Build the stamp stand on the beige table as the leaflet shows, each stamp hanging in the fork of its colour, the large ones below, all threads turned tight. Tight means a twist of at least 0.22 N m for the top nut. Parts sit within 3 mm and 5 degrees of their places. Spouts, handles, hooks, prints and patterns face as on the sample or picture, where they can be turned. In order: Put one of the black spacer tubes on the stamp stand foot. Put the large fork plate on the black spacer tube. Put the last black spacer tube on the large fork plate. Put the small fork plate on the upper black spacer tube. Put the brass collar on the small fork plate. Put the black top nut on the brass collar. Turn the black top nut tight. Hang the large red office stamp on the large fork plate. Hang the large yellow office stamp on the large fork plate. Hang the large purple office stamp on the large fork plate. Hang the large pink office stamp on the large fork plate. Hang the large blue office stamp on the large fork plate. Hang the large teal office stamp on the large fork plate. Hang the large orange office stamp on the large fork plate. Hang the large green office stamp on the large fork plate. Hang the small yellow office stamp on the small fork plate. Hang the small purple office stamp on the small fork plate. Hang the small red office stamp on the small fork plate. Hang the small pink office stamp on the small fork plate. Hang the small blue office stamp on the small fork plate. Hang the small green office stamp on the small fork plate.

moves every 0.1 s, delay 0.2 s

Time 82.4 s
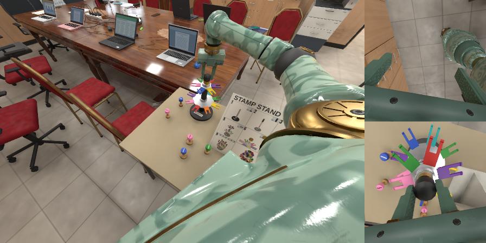C553 R530596388500600499598500479035e580549335 L380530178500600500581501559110e403500243 E463553

R503500502501555500500
R503500502501554500500
R504500501501555500500e503491500
R504500501501555500500
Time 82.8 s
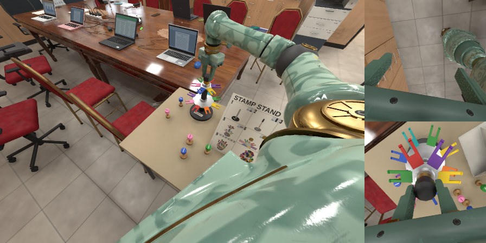C553 R530596388500600499555499417035e580547335 L380530178500600500581501559110e403500243 E463553

R504500501501555500500
R504500501501554500500
R504500501501554500500
R504500501501551499500
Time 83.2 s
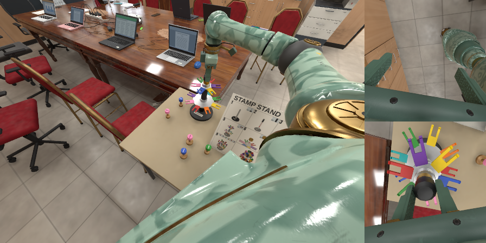C553 R530596388499600499480499402035e581545335 L380530178500600500581501559110e403500243 E463553

R504500501501534499500
hold
hold
hold
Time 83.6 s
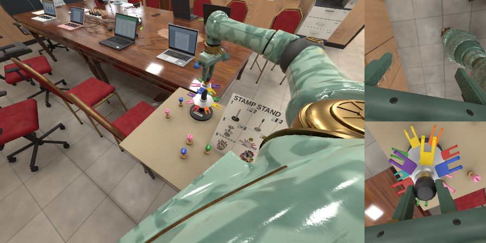C553 R530596388499600500425499434035e581543335 L380530178500600500581501559110e403500243 E463553

R504500501500523499500
R504500501500544499500
R503500500500554499500
R503500500500554500500
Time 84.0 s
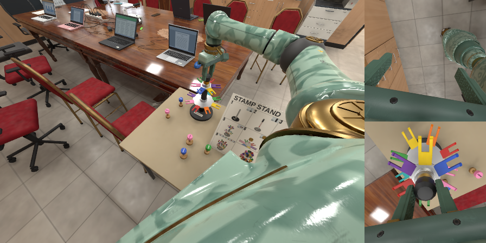C553 R530596388499600500417499444035e581543335 L380530178500600500581501559110e403500243 E463553

R503500500500554500500
R503500500500554500500
R503500500500555500500
R503500500500555500500
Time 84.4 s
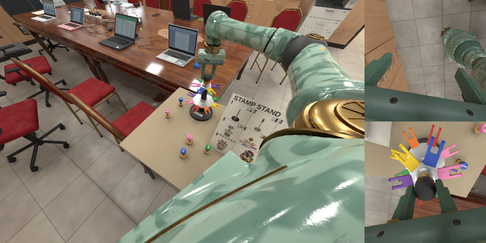C553 R530596388499600500401500517035e581542335 L380530178500600500581501559110e403500242 E463553

R503500500500555500500
R503500500500547500500
R503500501500512500500e502495499
R502500501500473500514
